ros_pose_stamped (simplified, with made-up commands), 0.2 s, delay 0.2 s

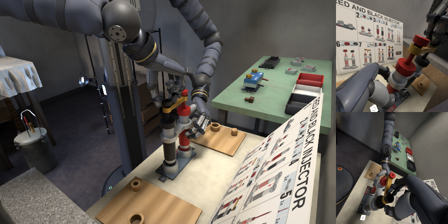R 463 -36 259, 0 -1 -100, -18 98 -1, 32, tips 15 23 124, 23 71 125, 7 70 125, -10 40 66, -21 40 59. L 426 48 106, 7 -82 -57, -100 -9 0, 30, tips 15 -26 124, 24 -70 125, 5 -71 125, -10 -43 56, -22 -42 51. Base. Camera 883 -253 475, -78 41 -47, 49 87 -6
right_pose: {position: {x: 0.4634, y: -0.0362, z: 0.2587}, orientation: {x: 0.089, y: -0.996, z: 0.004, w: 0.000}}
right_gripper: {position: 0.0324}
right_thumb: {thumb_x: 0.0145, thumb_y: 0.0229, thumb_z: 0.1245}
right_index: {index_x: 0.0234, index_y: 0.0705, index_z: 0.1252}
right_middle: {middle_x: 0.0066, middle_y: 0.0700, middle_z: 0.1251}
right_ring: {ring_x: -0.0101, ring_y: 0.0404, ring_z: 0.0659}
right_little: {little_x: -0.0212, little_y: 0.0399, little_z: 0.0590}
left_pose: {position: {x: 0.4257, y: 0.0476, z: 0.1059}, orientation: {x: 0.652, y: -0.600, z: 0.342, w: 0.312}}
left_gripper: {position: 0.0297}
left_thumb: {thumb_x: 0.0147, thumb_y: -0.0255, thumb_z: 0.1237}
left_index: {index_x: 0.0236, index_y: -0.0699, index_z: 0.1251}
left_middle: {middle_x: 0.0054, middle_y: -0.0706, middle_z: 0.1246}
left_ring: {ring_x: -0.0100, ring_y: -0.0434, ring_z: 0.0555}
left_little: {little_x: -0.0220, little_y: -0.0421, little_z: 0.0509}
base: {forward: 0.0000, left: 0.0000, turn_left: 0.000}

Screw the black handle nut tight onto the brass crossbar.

right_pose: {position: {x: 0.4643, y: -0.0335, z: 0.2589}, orientation: {x: 0.482, y: -0.876, z: 0.003, w: -0.001}}
right_gripper: {position: 0.0322}
right_thumb: {thumb_x: 0.0147, thumb_y: 0.0228, thumb_z: 0.1242}
right_index: {index_x: 0.0233, index_y: 0.0706, index_z: 0.1252}
right_middle: {middle_x: 0.0066, middle_y: 0.0701, middle_z: 0.1250}
right_little: {little_x: -0.0213, little_y: 0.0388, little_z: 0.0600}
left_pose: {position: {x: 0.4253, y: 0.0488, z: 0.1022}, orientation: {x: 0.654, y: -0.600, z: 0.340, w: 0.312}}
left_gripper: {position: 0.0149}
left_thumb: {thumb_x: 0.0156, thumb_y: -0.0604, thumb_z: 0.1098}
left_index: {index_x: 0.0216, index_y: -0.0506, index_z: 0.1191}
left_middle: {middle_x: 0.0052, middle_y: -0.0535, middle_z: 0.1186}
left_ring: {ring_x: -0.0103, ring_y: -0.0428, ring_z: 0.0556}
left_little: {little_x: -0.0216, little_y: -0.0421, little_z: 0.0511}
